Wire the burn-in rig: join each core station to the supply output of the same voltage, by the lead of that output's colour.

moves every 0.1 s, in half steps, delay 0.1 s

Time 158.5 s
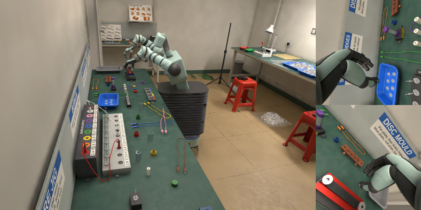C526 R429633769500600500402500478021t513522604i520556605m505556605e466607846 L444630650477590463592508463027t513480605i520441605m505441605e532611614

B502489501
hold
hold
hold
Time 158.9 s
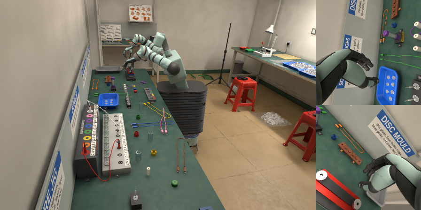C526 R429633771500600500403500478021t513522604i520556605m505556605e465607848 L443630653477590463592508463027t513480605i520441605m505441605e532611616

hold
hold
hold
hold
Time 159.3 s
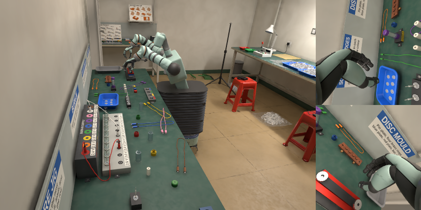C526 R428633771500600500403500478021t513522604i520556605m505556605e465607848 L443630653477590463592508463027t513480605i520441605m505441605e532611616

hold
R488498496496504498500t500497500i500503500m500503500 L487504506502496500500t500497500i500503500m500503500
R473498492491508495500t500496500i500504500m500505500 L468512514506492499500t500495499i500502499m500502499
R449500485481512492500m500504500 L440524525510488497500t500498500i500502500m500502500
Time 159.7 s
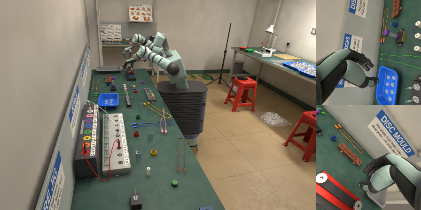C526 R426633770502600497402501481026t512520604i520559605m505559605e463607847 L440632654479591465594509466023t513478604i520443605m505443605e527610617

R430500481475518489500 L419536534515484496500t500496499i500502500m500502500
R418502477472522486500 L406542538517480496500t501491498i499504500m500504499
R416502475470522486500 L400542540517478496500t500499500i499500500m500501500
R414500475467522488500 L400542542517478496500t500504501i500499501m500499501
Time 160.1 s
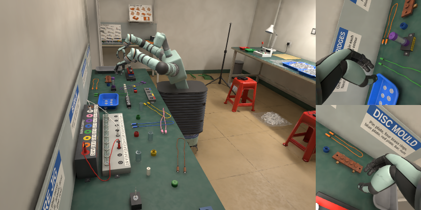C526 R408634764511596475401510495029t512518604i520560605m505561605e457612841 L420641662487596474598508481014t513472603i519446605m505446604e504612621

R416500475467524488500 L402544542518478498500i501498500m500498501e397516545
R416502475470524486500 L402544540518478498500e407516553
R417500473470524486500 L400542540516478498500e406524561
R415502473467524488500 L400544540516480498500
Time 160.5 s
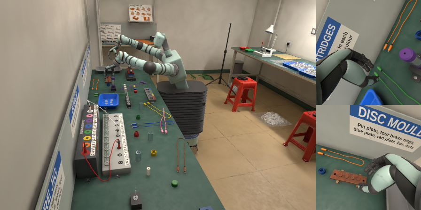C526 R389634757515586452403522508029t512518604i520560605m505561605e451617831 L398652671495599485600505499021t513478605i520444605m505444605e483615632

R415502473467524488500 L400544540518480498500
R421500474469522488500 L404542538518478498500
R429500475471520488500 L415538536516480498500
R448500481479516493500 L436526528512486500500
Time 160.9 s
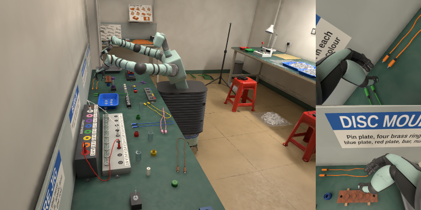C526 R371635751515571431408536517029t512518604i520560605m505561605e446620816 L376662679500600498599500515021t513478605i520444605m505444605e467622649

R469500488486512496500 L460516517506490501500
R489496495 L483504508
R500496498
R504496501 L504496501
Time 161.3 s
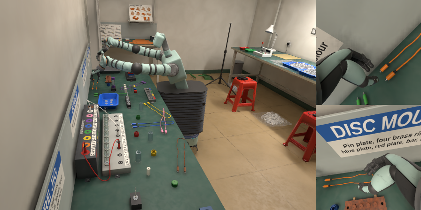C526 R366635749513566426410539519029t512518604i520560605m505561605e445621810 L370665682500600501598500519021t513478605i520444605m505444605e463625655

hold
L502498500
L501504506
L502516512500498500500
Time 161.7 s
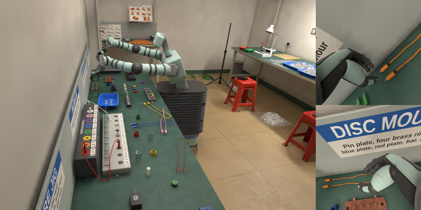C526 R366635749512567426410539520029t512518604i520560605m505561605e445621811 L370666682500600501598500519021t513478605i520444605m505444605e462625655

L502534516498496500500
L502546518496496499500
L502550512
L503548504
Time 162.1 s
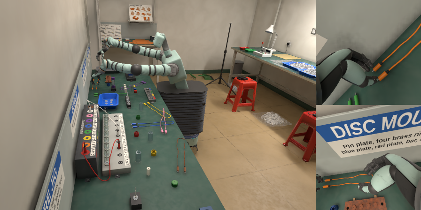C526 R366635749512567426410539520029t512518604i520560605m505561605e445621811 L370676685500600499598500522021t513478605i520444605m505444605e461629657

L504538502
L504526501e495514511
L504514501
L504506501
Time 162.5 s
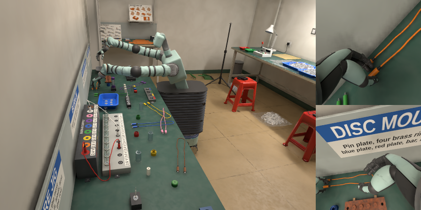C526 R366635749512567426410538520029t512518604i520560605m505561605e446621811 L370683685500600499598500521021t513478605i520444605m505444605e461632658

L504502501
hold
L502500500
hold
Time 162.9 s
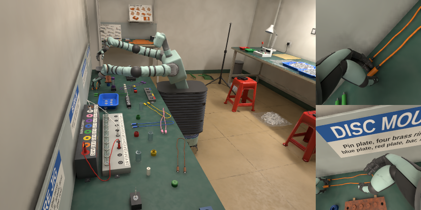C526 R366635749512567426410539520029t512518604i520560605m505561605e446621810 L370683685500600499598500521021t513478605i520444605m505445605e461632658

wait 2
Lt500496500i500502500m500502500
Lt500494500i500504500m500504500
Lm500504500
Lt500494499i500504500m500504500
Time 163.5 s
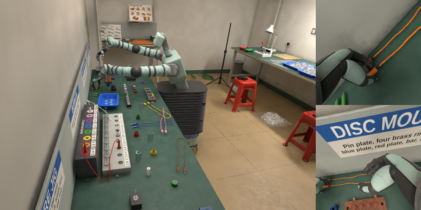C526 R366635749512567426410539520029t512518604i520560605m505561605e446621810 L370683685500600499598500521015t513475605i520446605m505448605e461633658

Lt500494499i500504500m500504500
Lt500495500i500504500m500504500
Lt500501500i500504500m500499500
Lt500496499i499501500m500502499
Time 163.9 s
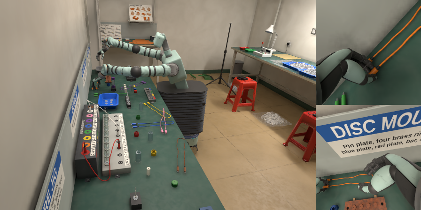C526 R366635749512567426410539520029t512518604i520560605m505561605e446621810 L370683685500600499598500521009t513472605i521450605m505450606e461632658

Lt501490496i499503498m500505497
Lt501483494i498506497m499508496
Li499507497
hold
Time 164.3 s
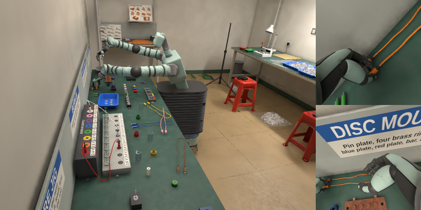C526 R366635749512567426410539520029t512518604i520560605m505561605e446621810 L370683685500600499598500521007t513471604i520450605m505451605e461633658

L504494501i499507498
R504498497 L504484501
R505500491 L502470500
R506502483 L502448500
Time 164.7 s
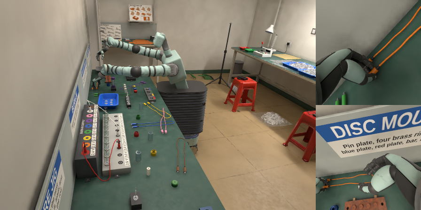C526 R366635748512567426410539520029t512518604i520560605m505561605e445621810 L370682685500600499598500521007t513470604i520450605m505451605e461631658

R507504475 L504432502500500502500
R508504471 L507430507501502508500
R508506471 L506436515504502519500
R510506471 L507450525504504531500
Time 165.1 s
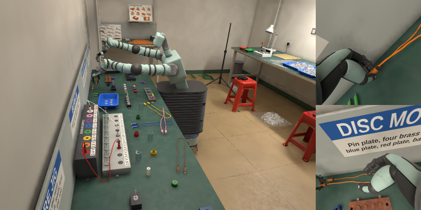C526 R366637742512567426410539520029t512518604i520560605m505561605e445621806 L370668686495600500598505521007t513470604i520450605m505451605e463625655

R508506471 L510464535507506543500
R508506471 L511472542508506549500e516508468
R508506471 L511476544510506552500
R508506471 L511476544510508552500
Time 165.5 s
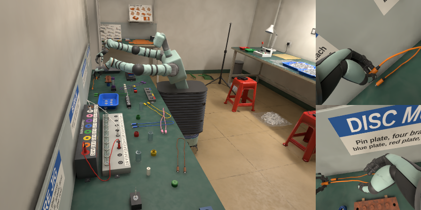C526 R367639736512567426410539520029t512518604i520560605m505561605e445622801 L370661694463593505592536518007t513470604i520450605m505451605e467626647

R508506471 L509476543509508554500
R508506473498502500500 L509478543509508554500
R508508471 L509478543507508553500
R508506473 L507480543508506551500e494562515
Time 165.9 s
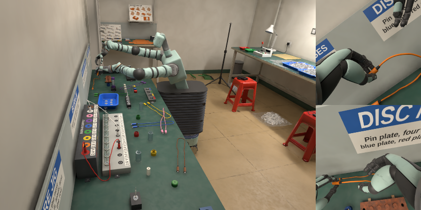C526 R368641729512566426410539520029t512518604i520560605m505561605e445623796 L371655704430570514572568517007t513470604i520450605m505451605e468638645

R507506475 L505482537508506547500e491556521
R508502481 L504484529505504537500e494546519
R507502491 L504492519503502525500e494534517
R506498497 L501494510502502512500
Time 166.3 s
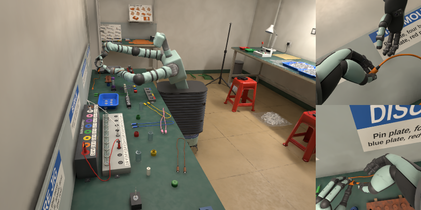C526 R368643723512566426410539520029t512518604i520560605m505561605e446623792 L371651711413545520549585518007t513470604i520450605m505451605e467646648

hold
hold
hold
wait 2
R507498505
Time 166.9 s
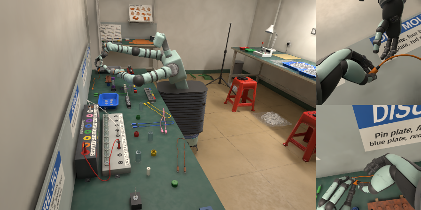C526 R368643723512566426410539520029t512518604i520560605m505561605e446623791 L371651712412542521546587518007t513470604i520450605m505451605e467647648

R509498505
hold
hold
hold
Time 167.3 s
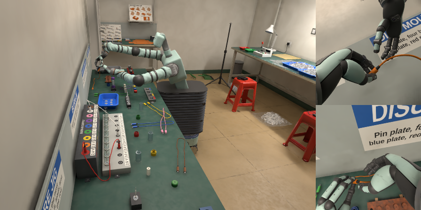C526 R369643723512566426410539520029t512518604i520560605m505561605e446623793 L371651712412542521546587518007t513470604i520450605m505451605e467647648

R506502497502498500500
R505508491
R506514481502496498500
R507520475504496499500
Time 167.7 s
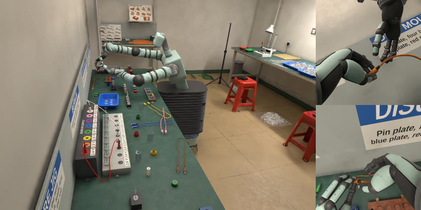C526 R369645721514567427410539519029t512518604i520560605m505561605e446623788 L371651712412542521546587518007t513470604i520450605m505451605e467647648

R509520477504496501500
R510518481
R509512489
R508506497
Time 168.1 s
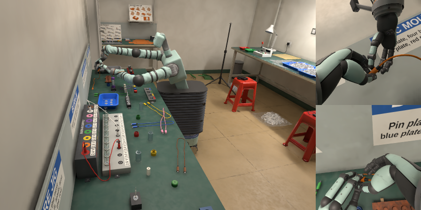C526 R369650716515568428410539518029t512518604i520560605m505561605e448624781 L371651712412542521546587518007t513470604i520450605m505451605e467647648

R508500501
hold
Li498508497m500507498
Rt500502500i500497500m500497500
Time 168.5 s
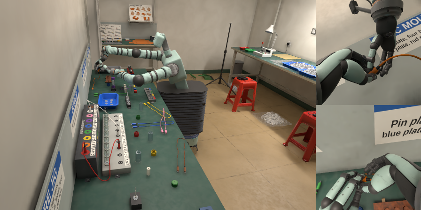C526 R369650715515568428410539518029t512518604i520560605m505561605e448624781 L371651712412542521546587518007t513470604i520450605m505451605e467647648

Rt500505500i500495500m500495500
Ri500495500m500495500
Rt500504500i500495500m500495500
Rt500503500i500495500m500495500
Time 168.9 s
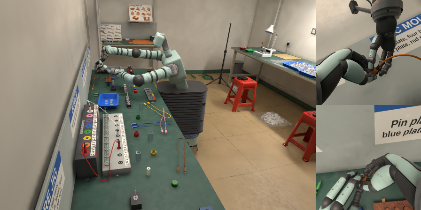C526 R369650715515568428410539518019t513523604i520555605m505555605e448624781 L371651712412542521546587518007t513470604i519450605m505451606e467647648

Rt500503500i500495500m500495500
Rt500503500i500494500m500495500
Rt500503500i500494500m500495500
Rt500504500i500494500m500495500
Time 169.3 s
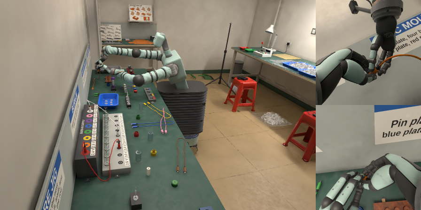C526 R369650715515568428410539518010t513526604i520548606m505549605e448624781 L371651712412542521546587518007t513470604i519450605m505451606e467647648

Rt500499500i500494500m500495500
Ri500497499
Rt500505499i499496498m500498499
Rt501512497i498495497m500498498
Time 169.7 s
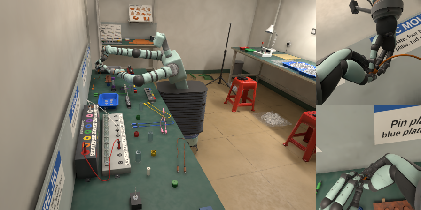C526 R369650715515568428410539518008t513525605i520545606m505545606e448624781 L371651712412542521546587518007t513471604i519451605m505451606e467647648

Rt501515496i498494497m500496497
Ri499494497
Rt501515496i499492497m499493497
hold
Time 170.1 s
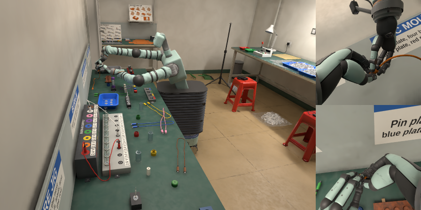C526 R369650715515568428410539518005t513527604i520545606m506546605e448624781 L371651712412542521546587518007t513471604i519451605m505451606e467647648

Rt501514496
Lt500485495i500506498
Lt500489496i500505498m500505497
Lt500496499i500502500m500502499
